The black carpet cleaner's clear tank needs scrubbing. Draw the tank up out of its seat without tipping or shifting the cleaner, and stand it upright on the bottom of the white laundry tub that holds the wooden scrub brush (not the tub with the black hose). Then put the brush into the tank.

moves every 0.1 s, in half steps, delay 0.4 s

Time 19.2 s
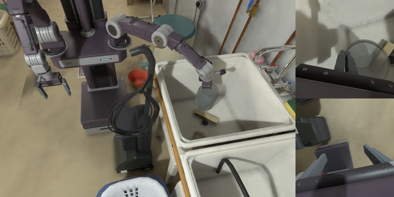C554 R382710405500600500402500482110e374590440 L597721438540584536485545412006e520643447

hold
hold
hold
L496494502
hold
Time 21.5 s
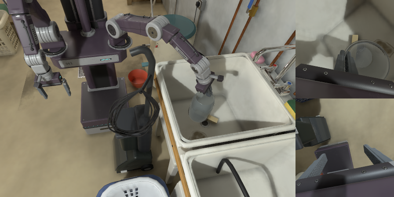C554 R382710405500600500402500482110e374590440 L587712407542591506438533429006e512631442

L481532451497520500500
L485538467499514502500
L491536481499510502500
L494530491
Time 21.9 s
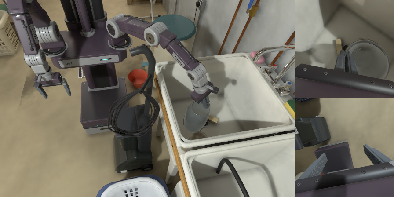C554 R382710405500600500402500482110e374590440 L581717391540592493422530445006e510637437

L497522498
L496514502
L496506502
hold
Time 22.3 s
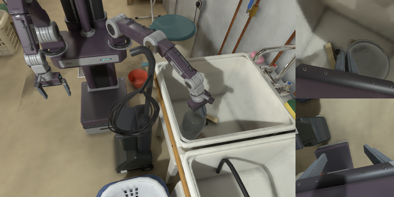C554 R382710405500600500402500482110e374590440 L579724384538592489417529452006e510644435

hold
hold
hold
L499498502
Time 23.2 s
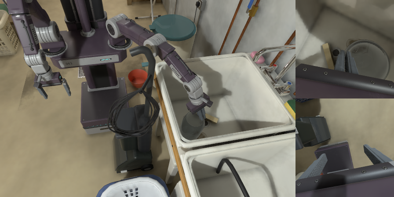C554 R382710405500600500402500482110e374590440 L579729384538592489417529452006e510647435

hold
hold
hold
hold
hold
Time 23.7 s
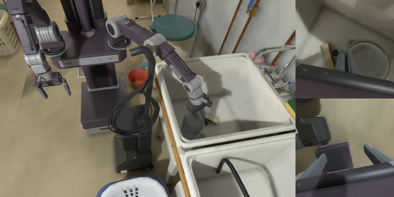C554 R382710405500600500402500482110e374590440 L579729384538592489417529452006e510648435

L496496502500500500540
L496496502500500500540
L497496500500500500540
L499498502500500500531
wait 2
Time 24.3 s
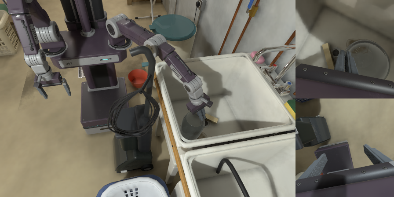C554 R382710405500600500402500482110e374590440 L579729384538592489417529452006e510648435

hold
L490482503
L481458506
L477434511502504497500
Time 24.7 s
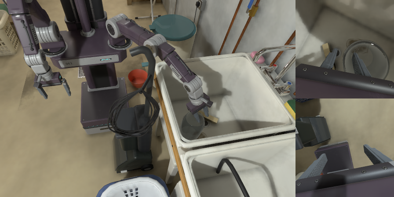C554 R382710405500600500402500482110e374590440 L579729384538592489417529452057e510648435

L480418513505512494500
L490420517511522488500
L502430521520534480500
L509446524525542476500
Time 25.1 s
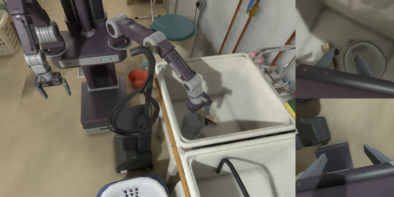C554 R382710405500600500402500482110e374590440 L577726384538592489417529452060e509642435

L511460528529546477500
L509478532531544478500
L505496534534544481500
L505512534535542483500
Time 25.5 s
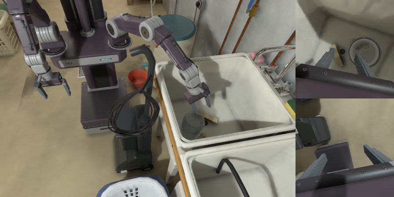C554 R382710405500600500402500482110e374590440 L576710387545589489414540469060e505625438

L507522535535542486500
L505536536537542487500
L504548538537544490500
L504556535536544492500
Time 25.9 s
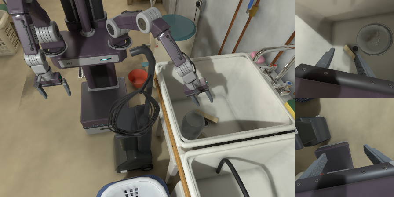C554 R382710405500600500402500482110e374590440 L578706394556582492419557514060e502618441

L506560532536544492500
L509560529535546493500
L508556526531548495500
L506550522528548496500
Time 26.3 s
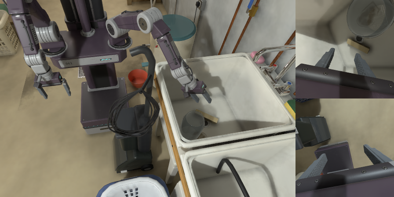C554 R382710405500600500402500482110e374590440 L580715402561579494435554553060e504621441

L504544518528550496500
L504538515529550494500
L501534516529550494500
L497530515529548494500
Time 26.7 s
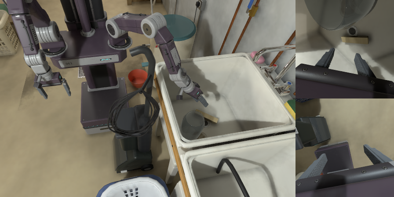C554 R382710405500600500402500482110e374590440 L582728407562578492461539583060e509627442

L494530518529546494500
L494532518528540493500
L491534518524534491500
L490536517522528491500
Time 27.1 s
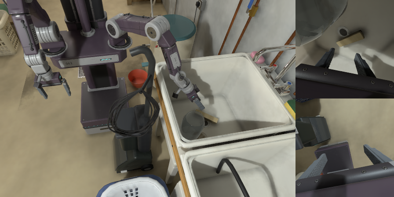C554 R382710405500600500402500482110e374590440 L582736410561578487492522597060e512630443

L488536516517522490500
L492526511512514491500
L494510505505506496500
hold
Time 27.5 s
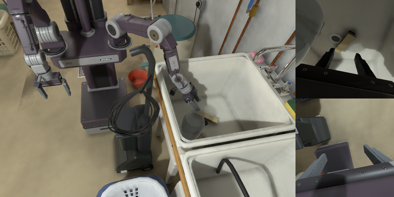C554 R382710405500600500402500482110e374590440 L581744415561578485525499597060e515636444

hold
L502500501
L507516500
L514534498498502499500
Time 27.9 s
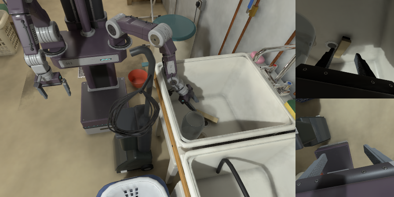C554 R382710405500600500402500482110e374590440 L579749416562577485533491594060e516639443

L515544496
L515546496
L512540497
L511534498
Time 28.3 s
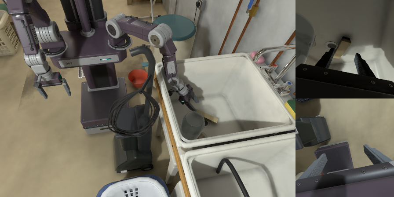C554 R382710405500600500402500482110e374590440 L581752416562577485533491594060e517643443

L508528499
L506520499
L503510500
hold
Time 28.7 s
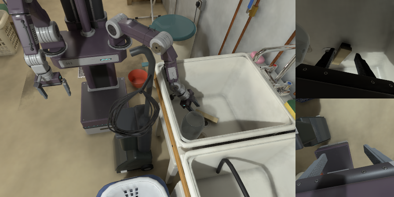C554 R382710405500600500402500482110e374590440 L584761415563576484534491594060e518651443

hold
hold
hold
L499496502500500500460
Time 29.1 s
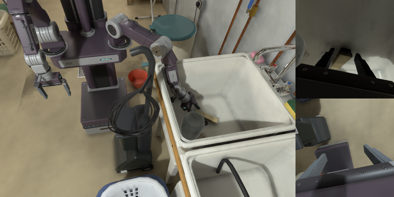C554 R382710405500600500402500482110e374590440 L585766415563576484534491594060e518657443

L499496502500500500460
L500498500500500500460
L498498499500500500490
L497498500500500500490
L499498502500500500490
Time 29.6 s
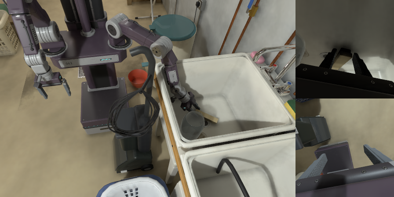C554 R382710405500600500402500482110e374590440 L585766415563576484534491594037e518657443

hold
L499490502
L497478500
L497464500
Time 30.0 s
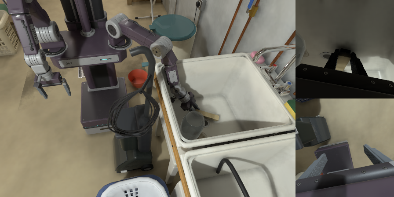C554 R382710405500600500402500482110e374590440 L585766415563576484534491594034e518657443

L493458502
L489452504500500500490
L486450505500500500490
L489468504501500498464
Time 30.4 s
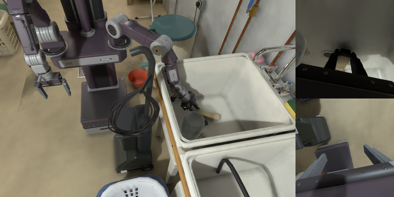C554 R382710405500600500402500482110e374590440 L585763415562577484534491594035e518655443

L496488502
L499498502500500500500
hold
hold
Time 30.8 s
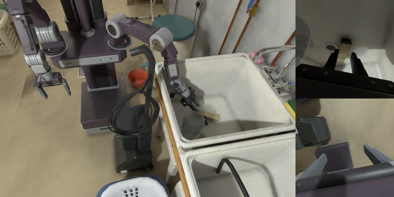C554 R382710405500600500402500482110e374590440 L583753416563576484534491594021e517644443

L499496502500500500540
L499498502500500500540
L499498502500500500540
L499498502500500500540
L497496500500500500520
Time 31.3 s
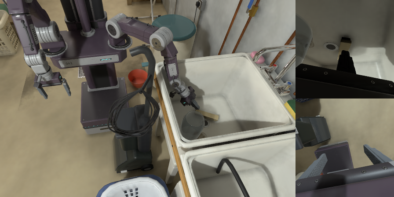C554 R382710405500600500402500482110e374590440 L583753416563576484534491594000e517644443

hold
hold
L500510500498500499500
L500530500498500496500
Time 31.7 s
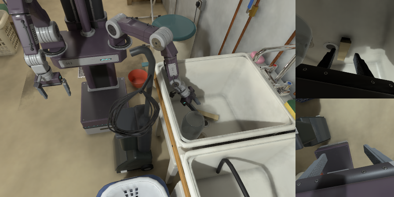C554 R382710405500600500402500482110e374590440 L583753416563576484534491594059e517644443

L503542500
L507542498
L508536499498498499500
L508528499
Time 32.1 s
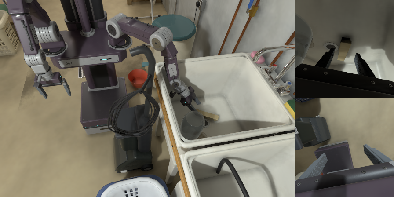C554 R382710405500600500402500482110e374590440 L583754416563576484534491594060e517645443

L506516499
L502506501
hold
hold
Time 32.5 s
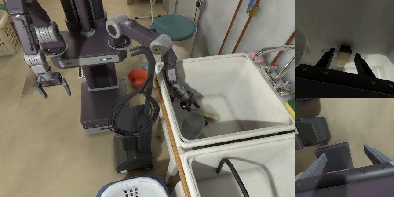C554 R382710405500600500402500482110e374590440 L585764415564575484533491594060e518657443

L499496502500500500460
L500496500500500500460
L500498500500500500460
L497498500500500500460
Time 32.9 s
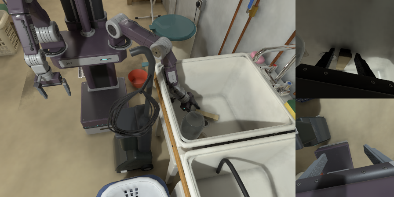C554 R382710405500600500402500482110e374590440 L585766415564575484533492594060e518658443

L497498500500500500490
L499498502500500500490
L499498502500500500490
hold
hold
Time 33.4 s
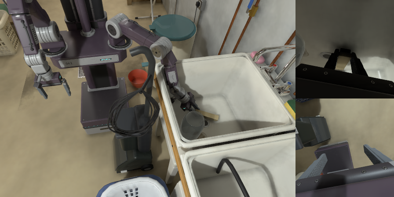C554 R382710405500600500402500482110e374590440 L585766415564575484533491594035e518658443

hold
L499496502
L499488502
L499476502
L497464500
L493456502
L488450503
L485452504
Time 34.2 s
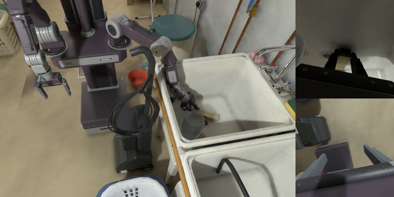C554 R382710405500600500402500482110e374590440 L585764415564575484533491594034e518656443

L490470503
L497488500
hold
hold
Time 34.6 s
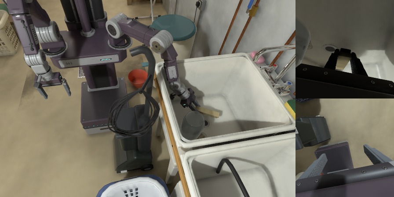C554 R382710405500600500402500482110e374590440 L583756415564575484533492594034e518648443

L504474498490490503500
L510452493482478507500
L510438487477470511500
L509434482473466510500
